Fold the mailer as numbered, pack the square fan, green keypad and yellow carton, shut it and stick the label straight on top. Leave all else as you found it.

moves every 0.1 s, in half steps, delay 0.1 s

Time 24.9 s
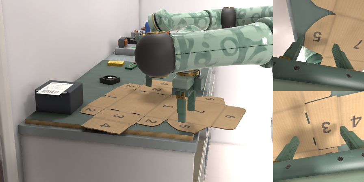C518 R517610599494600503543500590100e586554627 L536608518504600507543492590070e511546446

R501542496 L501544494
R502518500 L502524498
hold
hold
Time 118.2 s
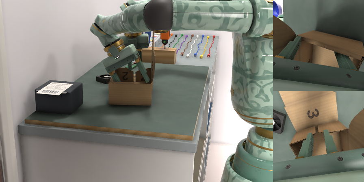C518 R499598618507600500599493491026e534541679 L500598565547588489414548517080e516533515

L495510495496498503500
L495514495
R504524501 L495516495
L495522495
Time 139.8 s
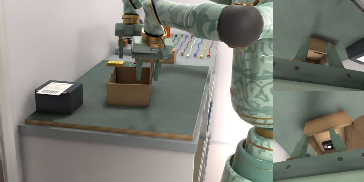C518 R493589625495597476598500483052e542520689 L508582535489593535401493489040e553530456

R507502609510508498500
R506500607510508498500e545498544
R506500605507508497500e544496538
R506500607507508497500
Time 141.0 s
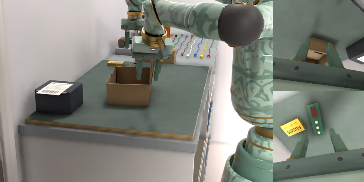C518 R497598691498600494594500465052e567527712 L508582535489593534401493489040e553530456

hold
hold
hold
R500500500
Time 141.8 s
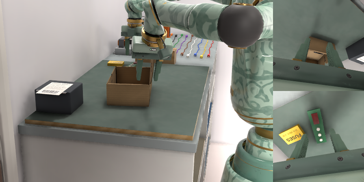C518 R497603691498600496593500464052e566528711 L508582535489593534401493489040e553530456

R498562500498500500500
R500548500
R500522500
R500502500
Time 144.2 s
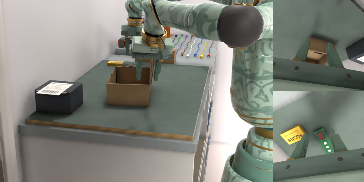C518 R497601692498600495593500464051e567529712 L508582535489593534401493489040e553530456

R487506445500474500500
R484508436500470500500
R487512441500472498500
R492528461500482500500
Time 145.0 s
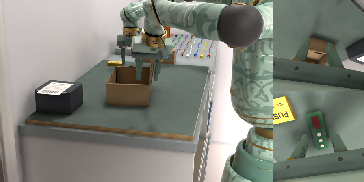C518 R494612677500600495599499487051e557533706 L508582535489593534401493489040e553530456

R500508500
R500502502500500502480
hold
R500502502
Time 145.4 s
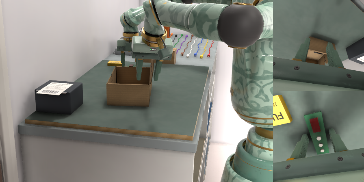C518 R494614677500600495599500487048e556534705 L508582535489593534401493489040e553530456

hold
hold
hold
R500458500500478500500
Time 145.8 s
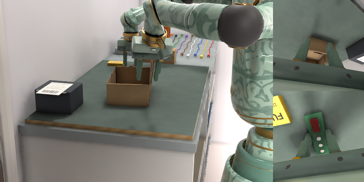C518 R494614677500600495599500487034e557534706 L508582535489593534401493489040e553530456

R500416500500456500500
R502396498500448500500e513458506
R504402489500446500500e504460499
R501416465500446498500e494464489 Le500494500
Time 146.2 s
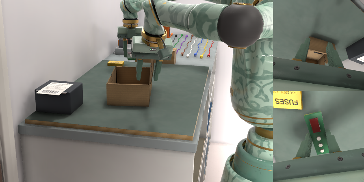C518 R494595676501600495597501524033e559526707 L508582535489593534401493489040e553530456

R502436436500448498500
R504462414500446500500
R505488401500446500500
R505500397500448500500
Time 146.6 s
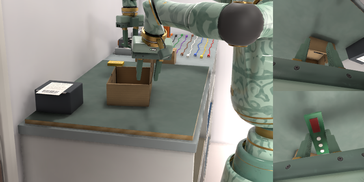C518 R494586659503600496580500560033e553522701 L508582535489593534401493489040e553529456

R504502395500448500500
R505502397500448500500e453498448
R504500395500446500500e452496440
R504500395498448500500
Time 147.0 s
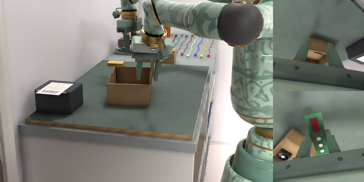C518 R495587639505600498554499584033e545522693 L508582535489593534401493489040e553529456

R505502397498448500500
R505502397500448500500
R503506402500450500500
R503534422498470500500
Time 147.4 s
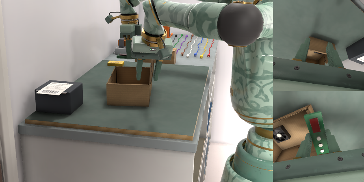C518 R495587617505600500517499599033e534524678 L508582535489593534401493489040e553529456

R503564444
R503586471
R501592494e494552489
R501580504
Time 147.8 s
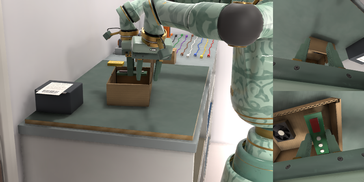C518 R496602606506600500507500600033e529532668 L508582535489593534401493489040e553529456

R501560504500500502510
R500532502500500502508
hold
hold
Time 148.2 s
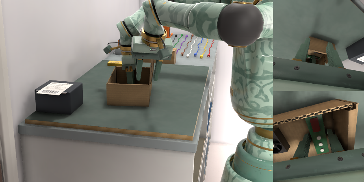C518 R496613606505600500507500600041e529540667 L508582535489593534401493489040e553530456

hold
hold
R500456500
R502414500
R502396502
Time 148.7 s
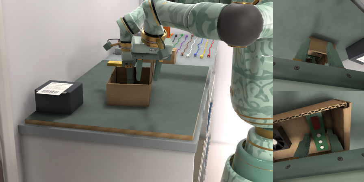C518 R495607607505600500508500600041e529538667 L508582535489593534401493489040e553530456

R500404510500504498540
R492434542499520496540
R487466578499538496526
R483488599499546496500e530482561
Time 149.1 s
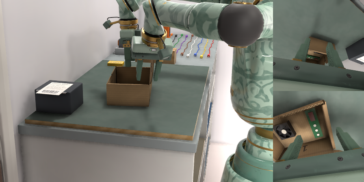C518 R494590613506600499518500598088e531526671 L508582535489593535401493489040e553530456

R481498603499548496500
R481500601499548496500
R481500601499548496500
R481500601499548496500
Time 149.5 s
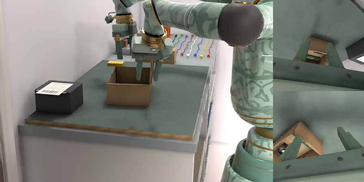C518 R490589635508600495552500585087e538525685 L508582535489593534401493489040e553529456

R483500601498548498500
R481500601498548498500
R481500601498548498500
R481500600498548498500e523500526
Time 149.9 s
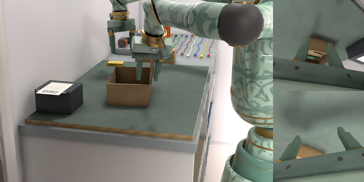C518 R485590660507599490582500557087e547526696 L508582535489593534401493489040e553529456

R481500600498546498500e518498519
R479500600498546498500
R481500600498548498500
R481502601498548500500
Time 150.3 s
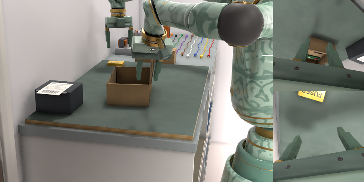C518 R481590682504599485597500524087e550527700 L508582535489593534401493489040e553529456

R480506598498548500500
R483536572498548500500
R490562543498544500500
R496546519498526500500
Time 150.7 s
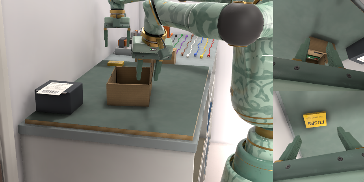C518 R478595697499598483600500492087e550530700 L508582535489593534401493489040e553529456

R499516504
hold
hold
hold
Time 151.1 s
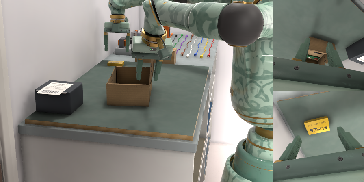C518 R477599699498598482599500485087e550534700 L508582535489593534401493489040e553529456

hold
R499526496e495506495
R497554493502500502500
R497566493
R497560493
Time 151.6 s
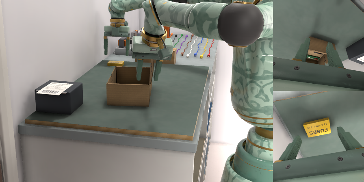C518 R477605698497598483599500485087e549536699 L508582535489593534401493489040e553529456

R499536494500502500500
R500510498
hold
R502498502500500500496
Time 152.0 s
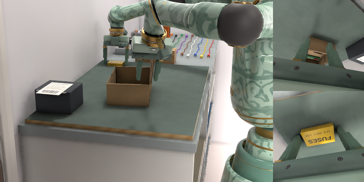C518 R476614697497599483599500484087e547540697 L508582535489593534401493489040e553529456

hold
R502498500500500500496
hold
R500498500500500502496
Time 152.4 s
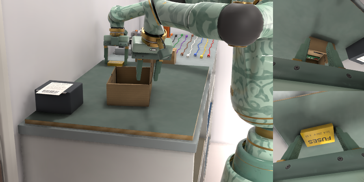C518 R476614697497599483599500484081e547540697 L508582535489593534401493489040e553529456

hold
R500498500500500500496
hold
R502500500500500500496
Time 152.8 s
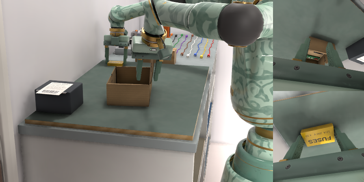C518 R476614697497599483599500484073e547540697 L508582535489593534401493489040e553529456

hold
R502500500500500500496
hold
hold
R502500500500500500506
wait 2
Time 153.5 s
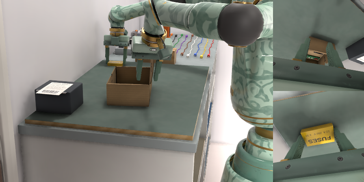C518 R476614697497599483599500484069e547540697 L508582535489593534401493489040e553529456

R500458500500498500500
R500416500
R502396498500498500500e512446510
R504402489e507446505
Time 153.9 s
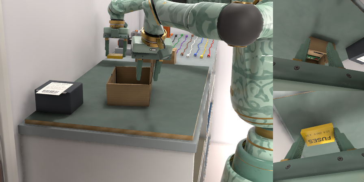C518 R476602697497599483599501485069e549536699 L508582535489593534401493489040e553529456

R507420462500498498500
R512440435
R516466413500498500500
R518488403
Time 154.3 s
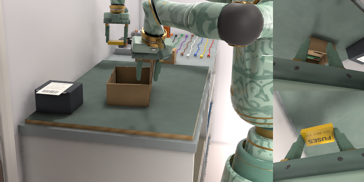C518 R478586684497599484599501487069e552525701 L508582535489593534401493489040e553529456

R519498399498498500500e497482494
R519500399
R521500396498498498500
R519500397
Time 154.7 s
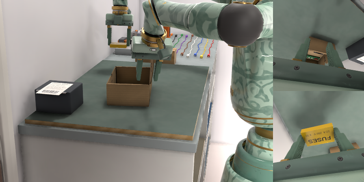C518 R482586665497599484599501487069e551522700 L508582535489593534401493489040e553530456

R519500397500496500500
R519500397e473486466
R519500397e472480461
R519500397498498500500
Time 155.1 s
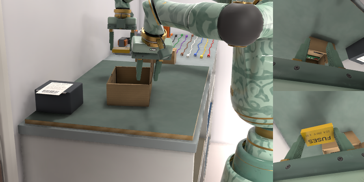C518 R486586640498599484599500489069e544518691 L508582535489593534401493489040e553529456

R519500400
R519500400498498500500
R519500399
R519500397500498500500
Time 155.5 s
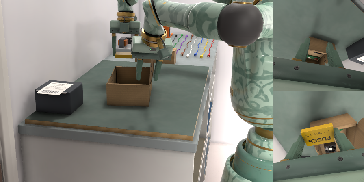C518 R490587618498599483600500491069e537516680 L508582535489593534401493489040e553530456

R519502399500498500500e470488430
R520508402e474490430
R515534422498498500500e477512443
R510564447
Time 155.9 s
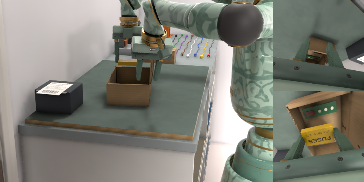C518 R494590597499599484600500492069e531516666 L508582535489593534401493489040e553529456

R505584475
R501590494
R500578502
R500558502500500502510
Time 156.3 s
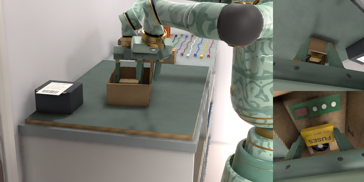C518 R494607594499599483600500492069e528524662 L508582535489593534401493489040e553529456

R500532502500500502508
R502510502500500500500
hold
hold
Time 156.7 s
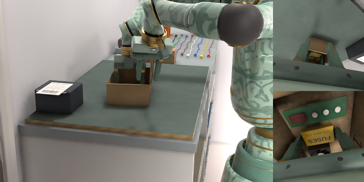C518 R494613594499599483600500492077e528530661 L508582535489593534401493489040e553529456

hold
R500494500 L502494500
R500482500e505500505 L502482500e502498500
R502466500500500502500e512500510 L502466500e504492501
R502452502e516492509 L502454502e505482503
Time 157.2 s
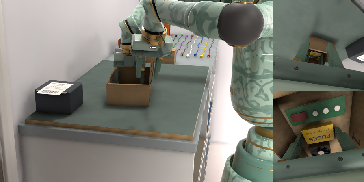C518 R494610594498599483600500492077e528530662 L508579535489593534401493489040e554529456

R502448502e517486505 L504450501e505476505
R500452500e516482501 L502452500e507472505
R500456500e516478497 L500456500e507468505
R502458500e516476497 L500456500e505466505
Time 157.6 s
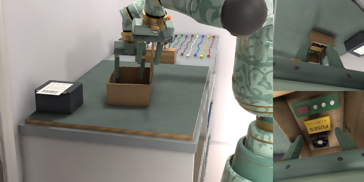C518 R494598594498599483600501492077e532525663 L508567535489593535401493489040e555522457

R502458502e514476497 L502456500e505468505
R500460500e514478497 L500460500e505470505
R500462500e513480495 L500462500e505472505
R500464500e513482493 L500462500e505472505
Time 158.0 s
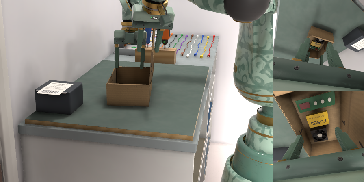C518 R494589594498599483600501493077e536520662 L508558535489593535401493489040e556516458

R502470500e515488493 L500470500e505476505
R502484500500500498500e511500494 L500484500e503486506
Re506508497 L500496500e500500502
R500502500
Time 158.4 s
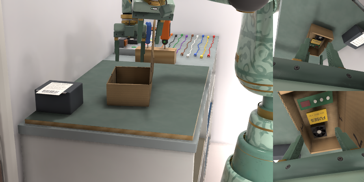C518 R495585594499599483600500493077e538520661 L508555535489593534401493489040e557513459

hold
hold
hold
R499472539
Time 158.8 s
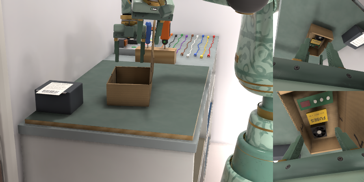C518 R494585594499599483600500492077e538520661 L508555535489593534401493489040e557513459

R496448576500500500496
R497438590494500503500
R501438589491498504496
R513440587489498504500
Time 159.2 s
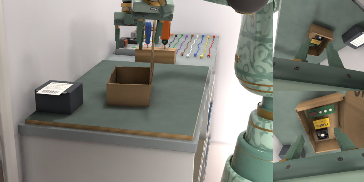C518 R494573612497598480600502493069e543514677 L508555535489593535401493489040e557513459

R529442578489498504496 L503502504
R559454562489498506500 L516510530
R586466543489498504496 L531520557500502500500
R599474530489498504500 L538524568
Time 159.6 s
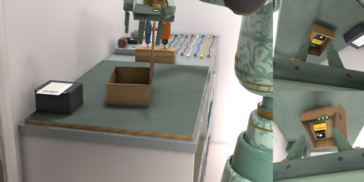C518 R505563625492595471600506494061e556511696 L511557541490593535401493489040e554514461

R598482520491496504496 L537524564
R563490508494498501500 L522512539
R525496501498500498496 L509504513
hold
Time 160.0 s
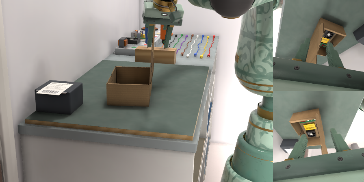C518 R519561628490594467600508494053e566511705 L516560550490593534401493490040e550516465

R500500498500498498496
hold
R502498500500500500496
hold
